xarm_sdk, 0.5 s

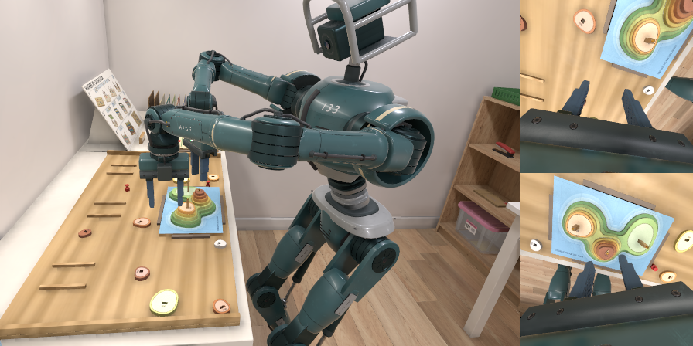R 387 -150 133, 0 0 -100, 25 -97 0, 40. L 504 -16 133, 0 0 -100, -99 16 0, 55. Base. Camera 618 745 574, -39 -82 -42, -92 39 9
right.set_servo_cartesian([386.6, -150.5, 133.0, 179.9, 0.0, 14.8])
right.set_gripper_position(312)
left.set_servo_cartesian([503.7, -16.1, 132.9, 179.8, 0.2, -99.4])
left.set_gripper_position(428)
base.move(0.0, 0.0, 0.0)

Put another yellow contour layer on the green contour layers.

right.set_servo_cartesian([386.5, -150.5, 132.8, 179.9, 0.0, 14.8])
left.set_servo_cartesian([503.7, -16.3, 133.1, 179.9, 0.1, -99.4])
base.move(2.1, 1.5, -8.1)
